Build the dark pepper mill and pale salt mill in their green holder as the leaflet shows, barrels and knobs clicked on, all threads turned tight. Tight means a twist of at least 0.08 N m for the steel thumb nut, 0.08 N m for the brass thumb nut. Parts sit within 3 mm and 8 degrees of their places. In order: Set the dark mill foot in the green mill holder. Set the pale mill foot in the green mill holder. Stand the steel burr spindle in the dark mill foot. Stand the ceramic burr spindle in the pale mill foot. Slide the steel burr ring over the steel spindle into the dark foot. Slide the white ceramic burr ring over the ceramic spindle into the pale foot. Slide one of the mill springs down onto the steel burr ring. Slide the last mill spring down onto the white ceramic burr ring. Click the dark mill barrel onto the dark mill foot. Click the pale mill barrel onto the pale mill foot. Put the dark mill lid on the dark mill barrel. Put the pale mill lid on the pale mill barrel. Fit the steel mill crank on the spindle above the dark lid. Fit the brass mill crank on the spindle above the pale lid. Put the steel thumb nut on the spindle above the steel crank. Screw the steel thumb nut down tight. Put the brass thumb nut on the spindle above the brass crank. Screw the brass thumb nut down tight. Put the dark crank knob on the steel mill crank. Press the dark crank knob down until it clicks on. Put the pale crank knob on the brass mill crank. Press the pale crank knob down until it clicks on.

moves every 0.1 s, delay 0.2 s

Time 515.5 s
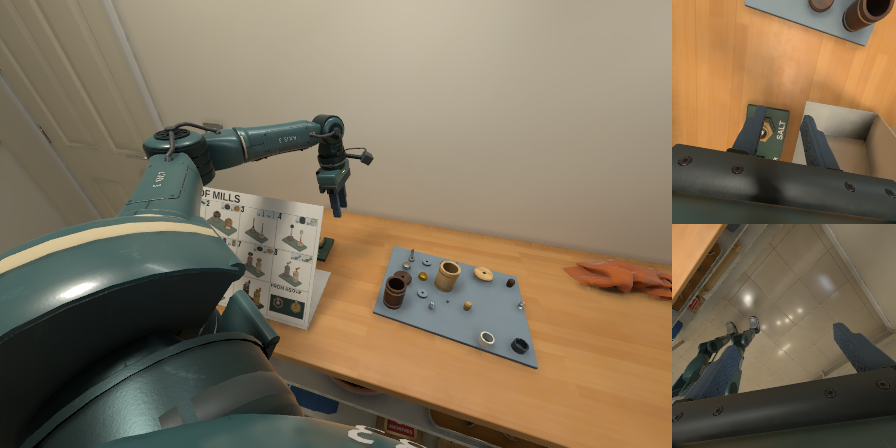C537 R657553188500600500568500427110e589493220 L505598387516599494466500406041e436543345 E547537

L545516467499503500500e527501507
L545515467500503500500e529501506
L544516467500503500500
L544515467500503499500
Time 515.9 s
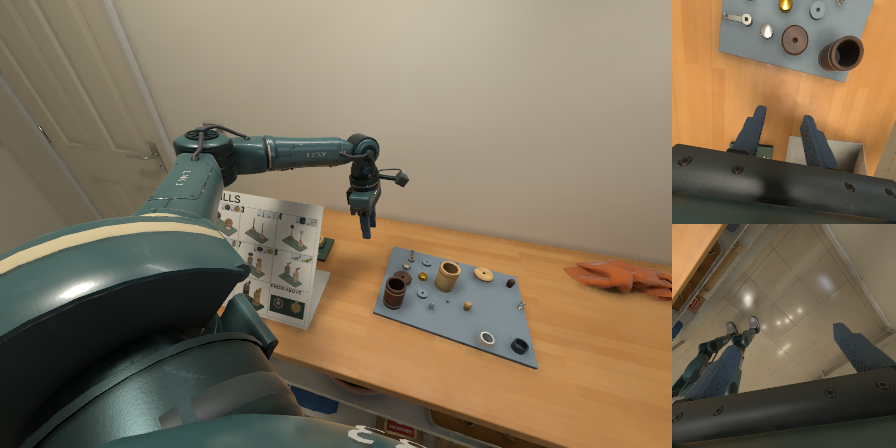C537 R657553188500600500568500427110e589493220 L524605373516598493462500408041e446544348 E547537

L544516467500503499500
L544515467500503499500
L544516467500502500500
L544516467500503500500e544504496
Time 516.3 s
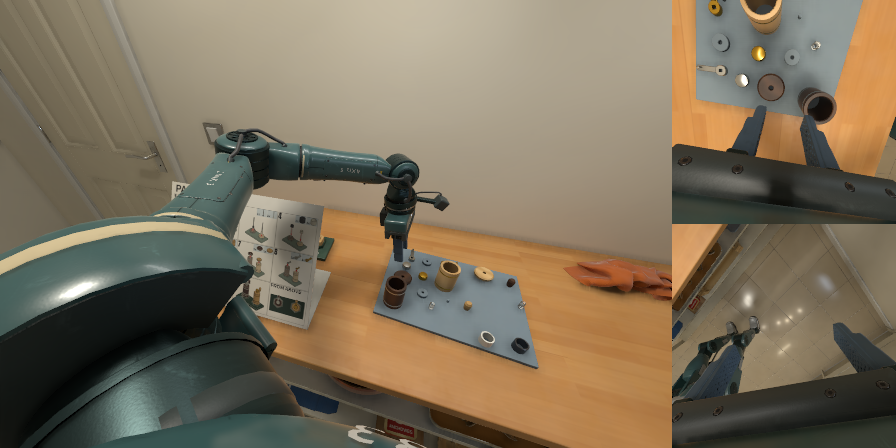C537 R657552188500600500568500427110e589493220 L542611359516598493458500409041e460546350 E547537

Re500500500 L544516467500503499500e545505493
L545514467500503499500
L544515467500503499500
L544516467500503500500
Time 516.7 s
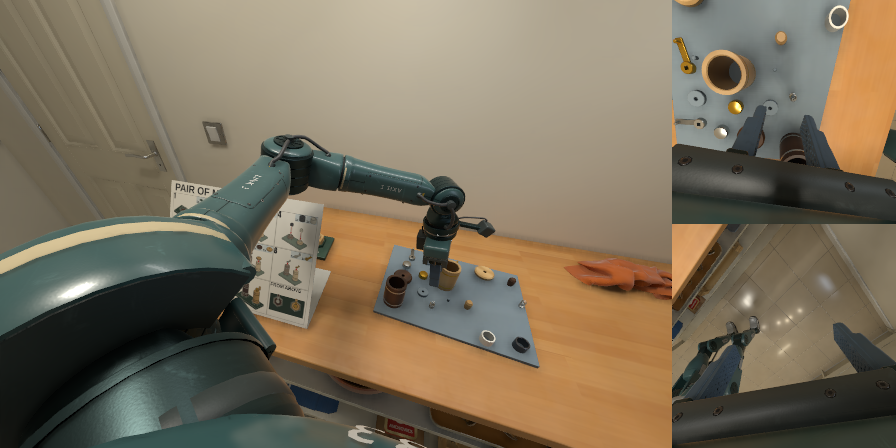C537 R656552188500600500568500427110e588493219 L561617345515598492454500411041e479548348 E547537

L544516468500502500500
L544515467500503499500
L543515468500503499500
L541514470501503499500
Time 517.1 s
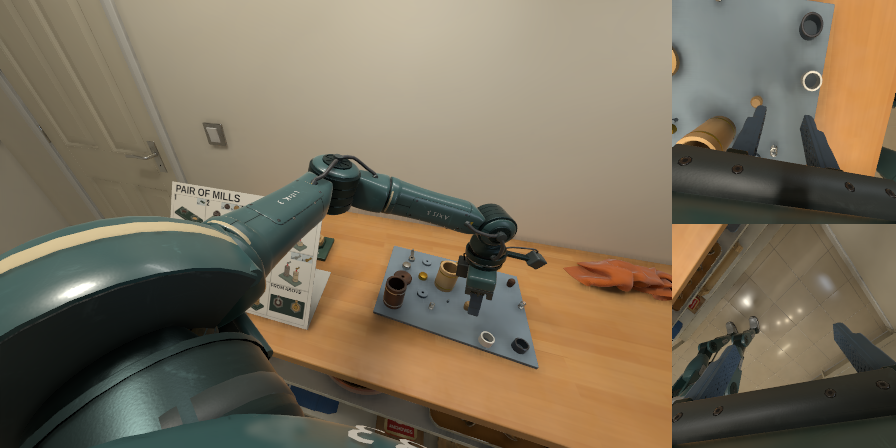C537 R657553188500600500568500427110e588493220 L580625331515598491451499413041e499554341 E547537

L535512474
L525509481500501500500
L515505490500501500500
hold
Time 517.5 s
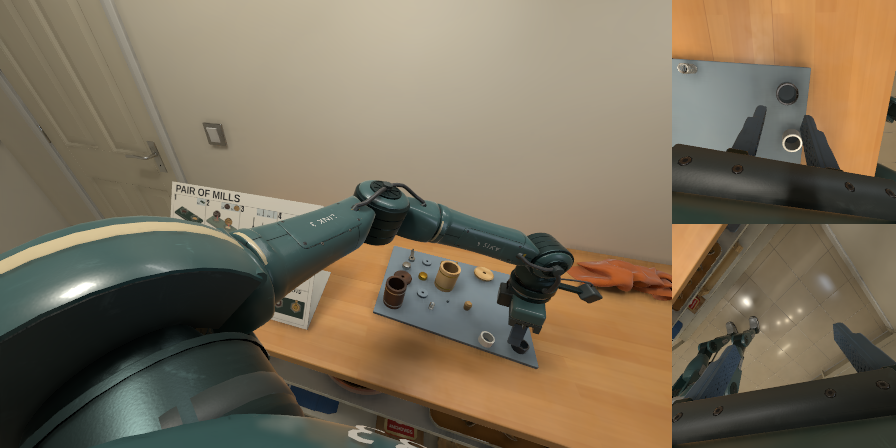C537 R657553188500600500568500427110e588493220 L597631318515598491447500415041e516559328 E547537

L501500500
hold
hold
L500500500e501496500
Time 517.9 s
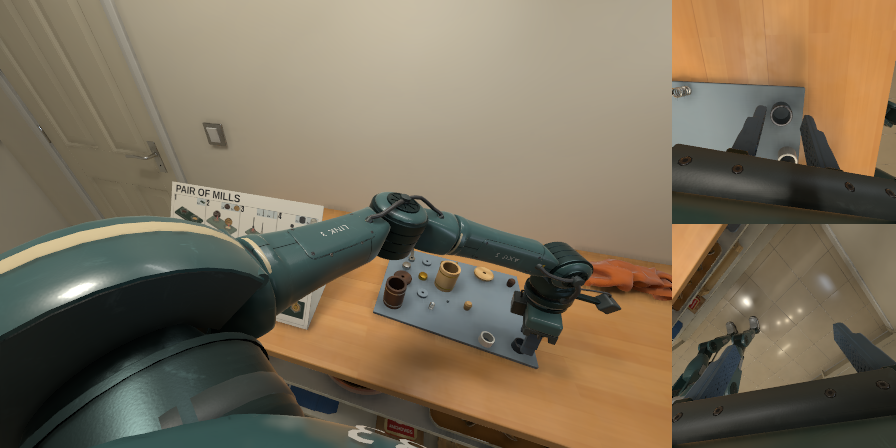C537 R657552188500600500568500427110e589493220 L601632315515598490447500415041e520560323 E547537

Le504488499
Le506483498
Le504482498
Le504483497
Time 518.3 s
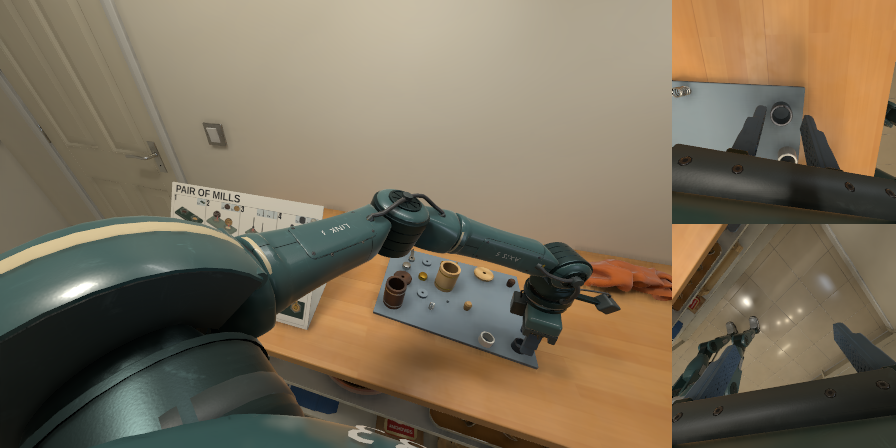C537 R657553188500600500568500427110e589493220 L601632315515598491447500415041e520558323 E547537

Le506483495
Le506485494
Le505487494
hold
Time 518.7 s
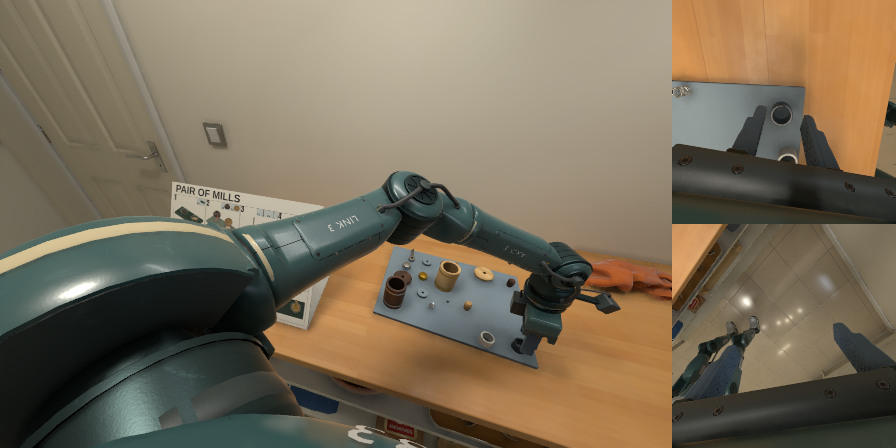C537 R657553188500600500568500427110e589493220 L601632315515598491447500415041e523551322 E547537

hold
hold
L500504502
L500508503
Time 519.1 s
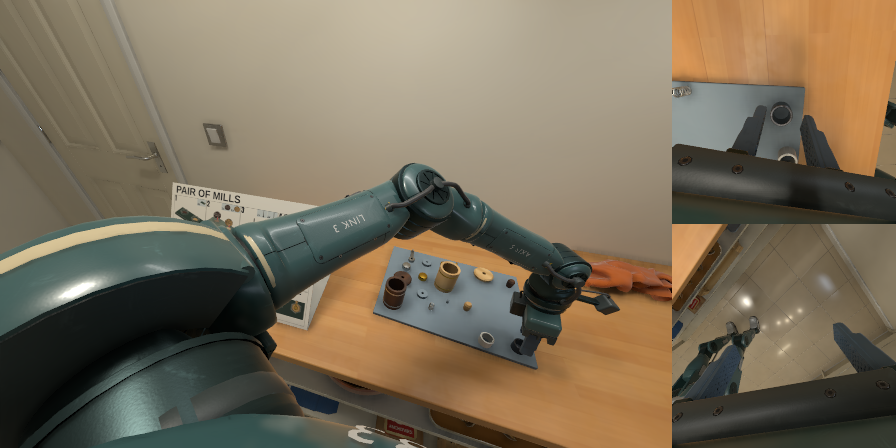C537 R657553188500600500568500427110e589493220 L601633315515598491447500415041e524548320 E547537

L500510502
L500510500
L500507500
L500504500
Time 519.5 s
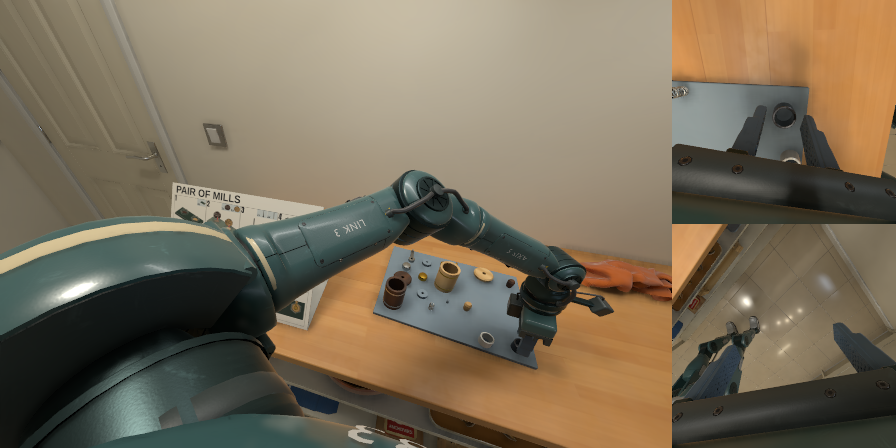C537 R657553188500600500568500427110e589493220 L601636316515598490447500415041e524550320 E547537

hold
hold
L500500500499500500482
hold
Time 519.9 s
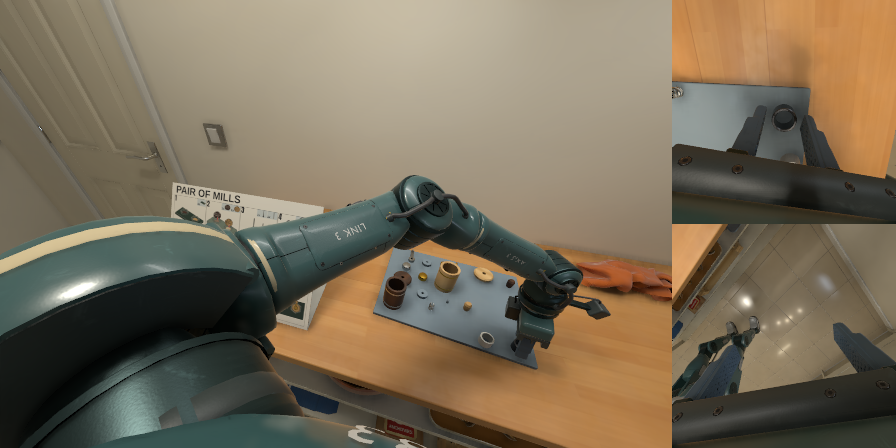C537 R657553188500600500568500427110e589493220 L601638316515598491447500415041e524552319 E547537

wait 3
L500500500500500500495
hold
hold
L500491500
L499481501
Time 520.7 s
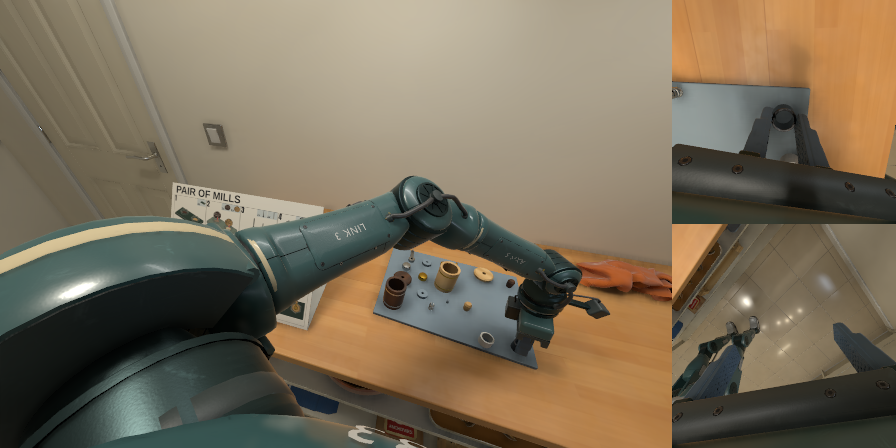C537 R657553188500600500568500427110e589493220 L601637316515598490447499415027e524552319 E547537

L495467504
L488458508500499500500
L478456515500497500500
L469461520500496501500e469462524
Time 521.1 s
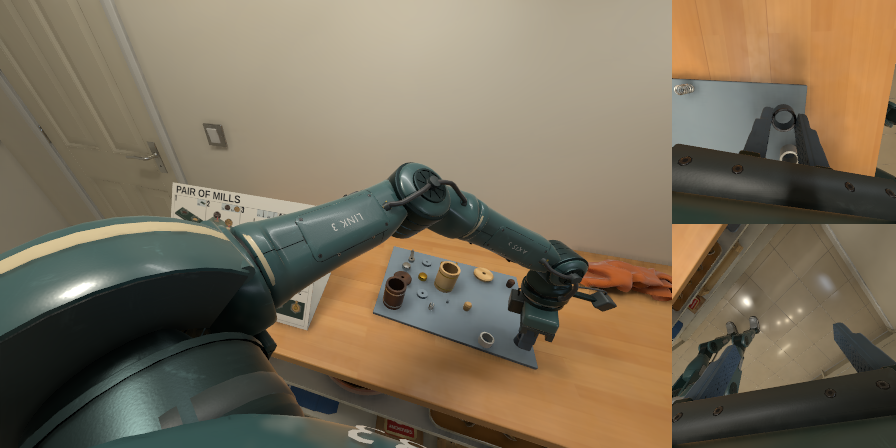C537 R657553188500600500568500427110e589493220 L600630316515598490447500415027e523547322 E547537

L461471525500496501500e464466524
L456479527500496501500e460473524
L454483529499496501500e454484526
L453484529499496500500e451491525
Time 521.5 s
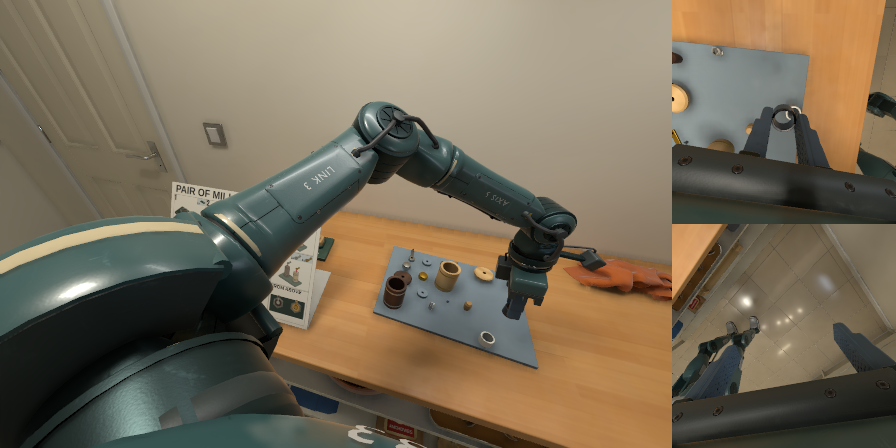C537 R657553188500600500568500427110e589493220 L588613324516598491451500413027e510530332 E547537

L454485529499495500500e450493521
L454485529500495501500e449498518
L454485530500495501500e449501515
L453486530500495501500e450498510
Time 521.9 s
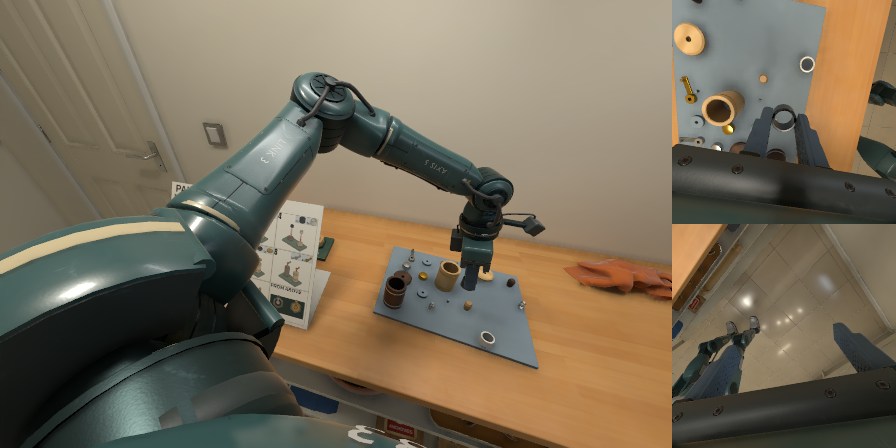C537 R657553188500600500568500427110e589493219 L569606336517598491457500410027e490524342 E547537

L454485530500496500500e450502507
L454485529500496500500e449506504
L454485530500495501500e452507501
L454485529500495501500e457506498
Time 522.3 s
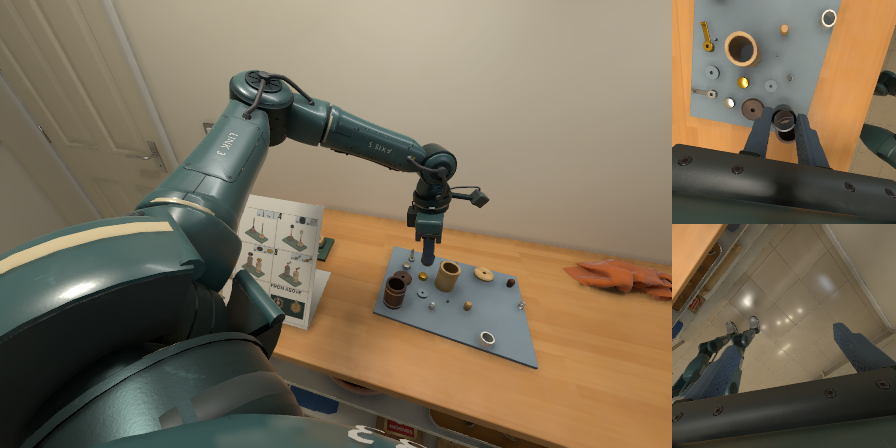C537 R657553188500600500568500427110e589493220 L549600349517598493463500407027e468525347 E547537

L455484529500496501500e458505495
L454485529500495501500
L454485530500495500500
L454485530500495500500
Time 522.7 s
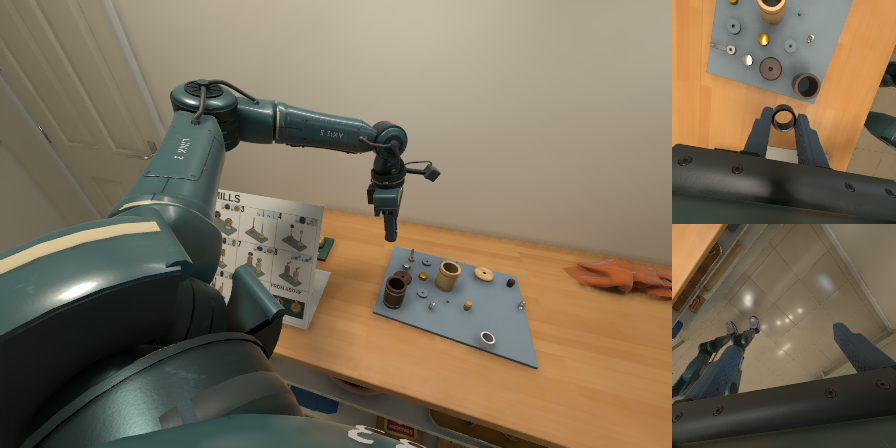C537 R657553188500600500568500427110e589493220 L529593362517598494469500405027e448528347 E547537

L454485530500495501500
L454485530500495501500
L455485529500496501500
L455485529500496500500
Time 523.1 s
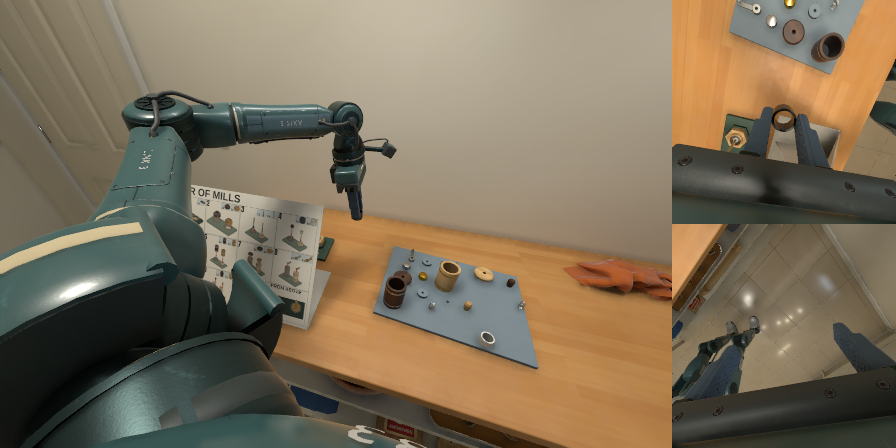C537 R657553188500600500568500427110e589493220 L510587374518598495476499403027e433532343 E547537

L454484530501495500500
L454485530501495501500
L454485530500495501500
L454485530500495501500
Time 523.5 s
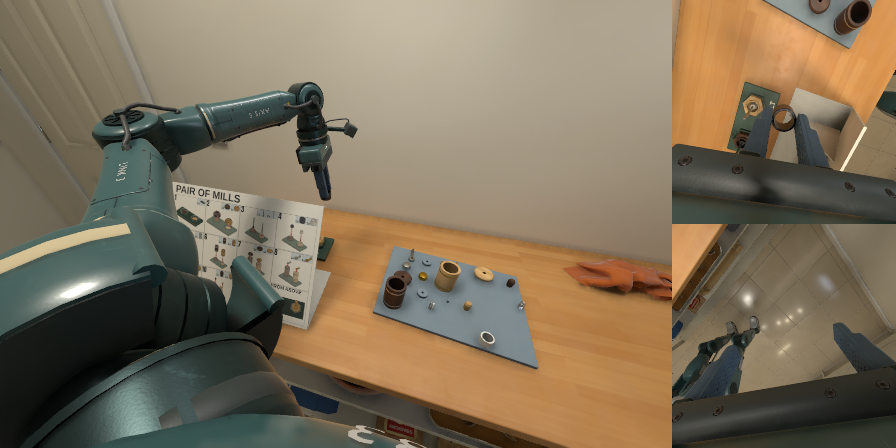C537 R657553188500600500568500427110e589493220 L490580387518598496483499401027e424536339 E547537

L454486529500495501500
L454489529500496501500
L455500529501496500500
L458514528501496501500
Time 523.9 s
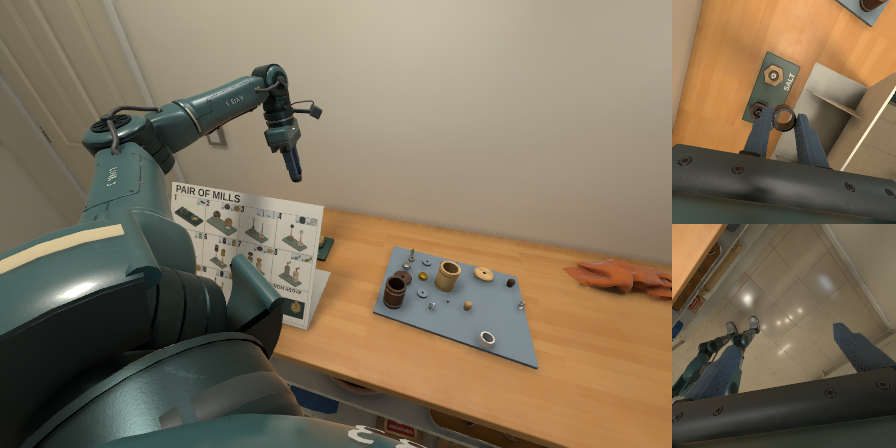C537 R657553188500600500568500427110e589493220 L470574400518598497490499400027e423537338 E547537

L468532521501497501500
L480545513501498501500
L490552506
L497549502e500506501
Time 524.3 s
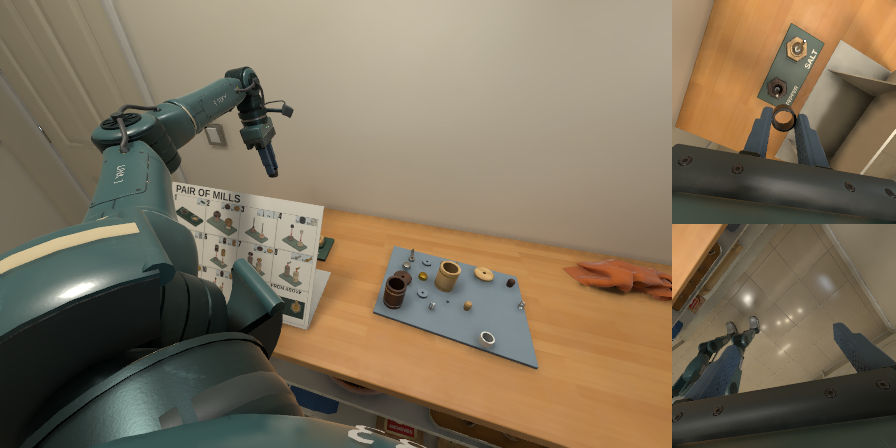C537 R657553188500600500568500427110e589493220 L453579411518598498495499400027e425537340 E547537

L500538500e500504501
L501524500
L500513500
L500504500
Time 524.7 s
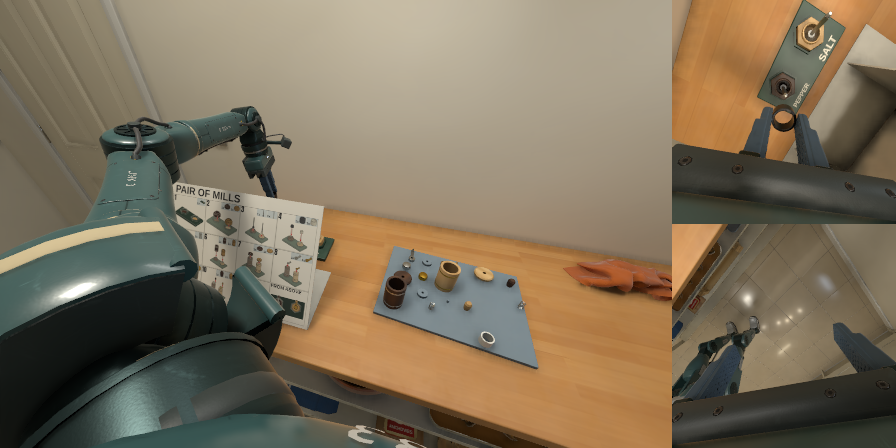C537 R657553188500600500568500427110e589493219 L451599412518598499496500400027e424540340 E547537

hold
hold
L504502500500500499500
L509504500
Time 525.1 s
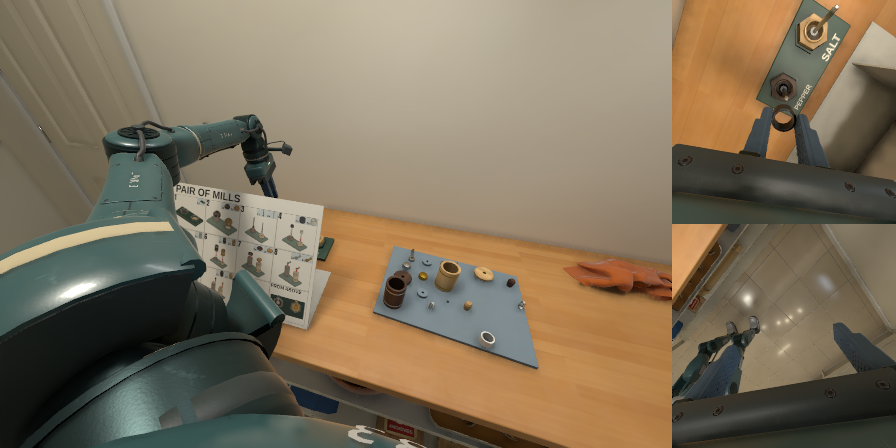C537 R657553188500600500568500427110e589493220 L451602412518598499496500400027e424541340 E547537

L511505499500500499500
L510506499500500499500
L506510500
L502517500
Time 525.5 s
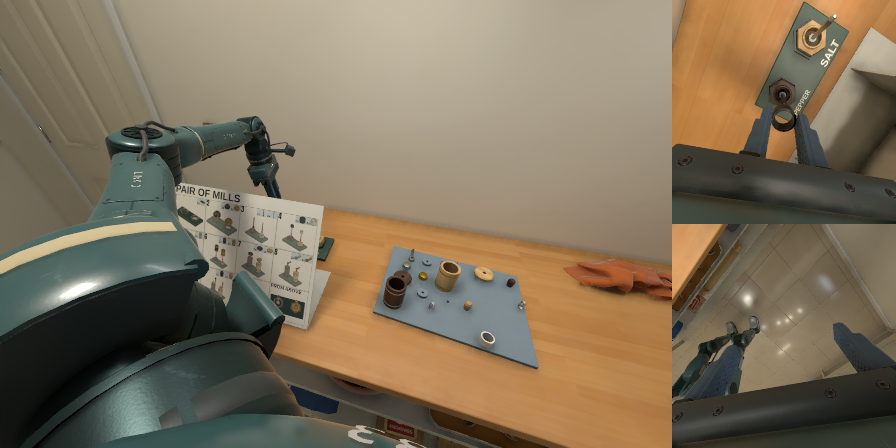C537 R657553188500600500568500427110e589493219 L454604412519598499496500400027e425541340 E547537

L500528500
L499537500
L499538500
L500534500
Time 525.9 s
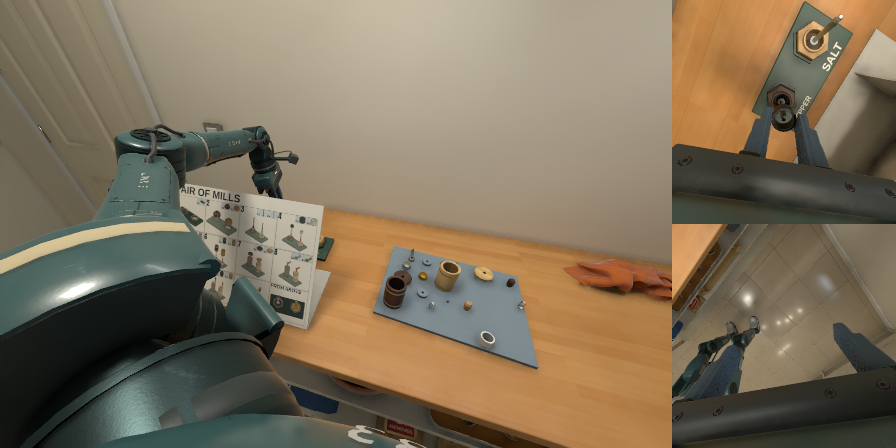C537 R657553188500600500568500427110e589493220 L456613412520598499497500400027e427544342 E547537

L500525500
L500517500
L500512500
L500510500
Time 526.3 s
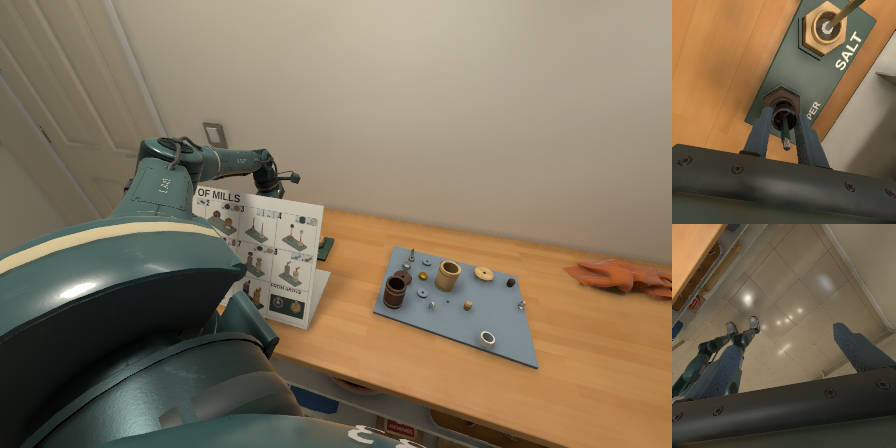C537 R657553188500600500568500427110e589493219 L455626412520598499497500400027e431547343 E547537

hold
L500502500
hold
hold
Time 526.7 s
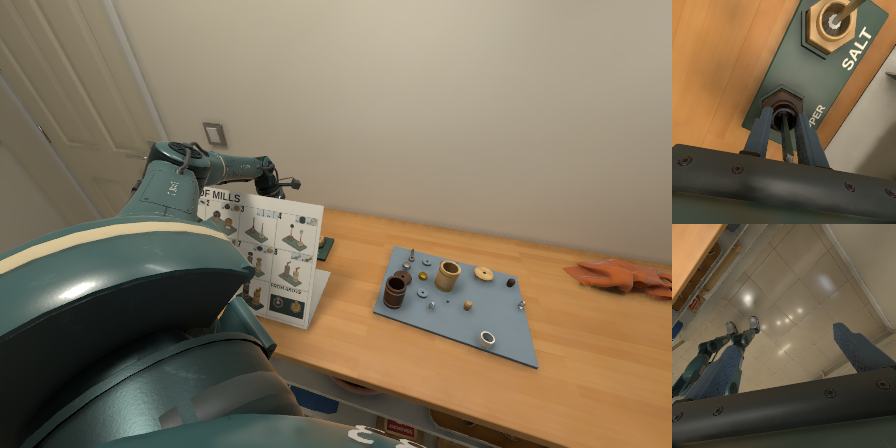C537 R657553188500600500568500427110e589493219 L455630412520598499497500400027e432548344 E547537

L500499500500500500515
hold
hold
hold
L500499500
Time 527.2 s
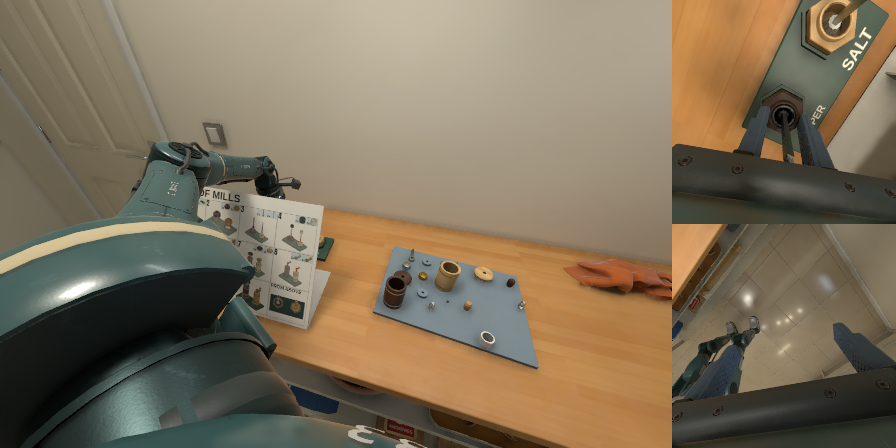C537 R657553188500600500568500427110e589493220 L456630412520598499497500400039e432548344 E547537

L500492500
L500482500
L500467500
L501456500
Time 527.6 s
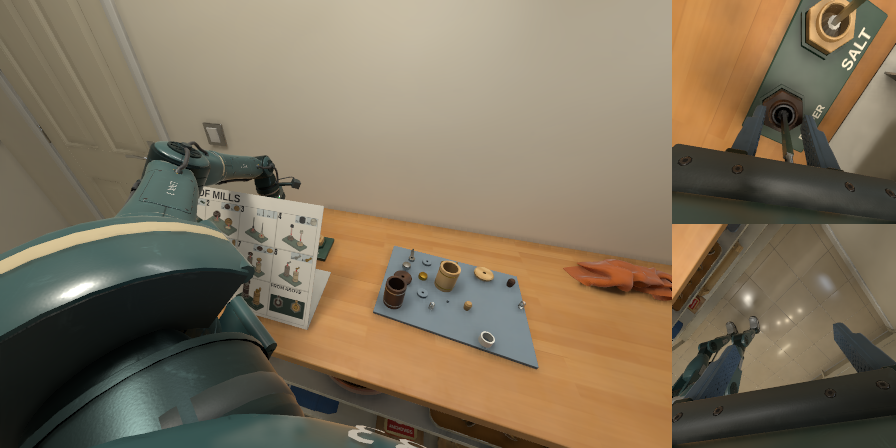C537 R657553188500600500568500427110e589493219 L455628412520598499497500400042e431548343 E547537

L501448500
L502445499
L508445495
L516450490
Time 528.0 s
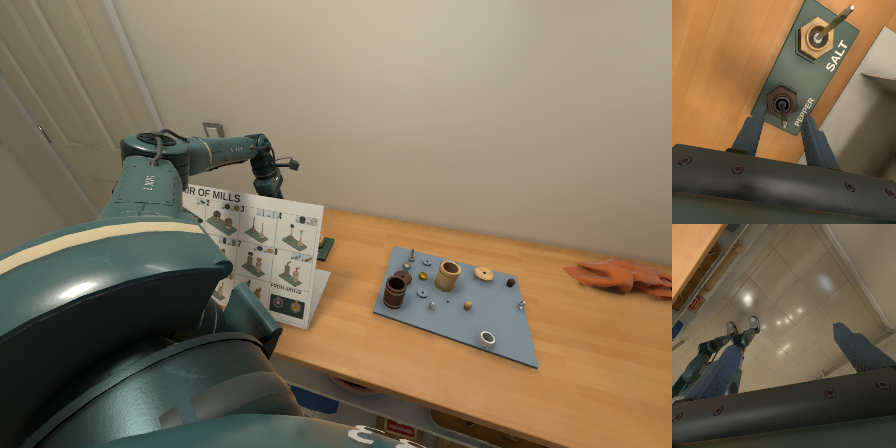C537 R657553188500600500568500427110e589493220 L456611412520598500496500400042e426543341 E547537

L526460482500500501500
L536472475500500502500
L543486470
L545496468499500501500
